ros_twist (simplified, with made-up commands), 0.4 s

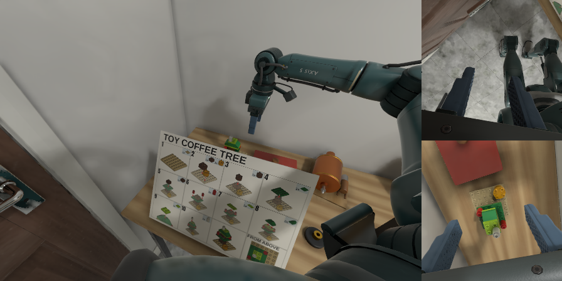R 494 -356 222, 0 0 -100, -66 75 0, 77. L 274 285 477, 0 -1 -100, -15 -99 0, 42. Base. Camera 108 -31 552, 71 -28 -65, -37 -93 0

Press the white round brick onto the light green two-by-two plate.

finished: true
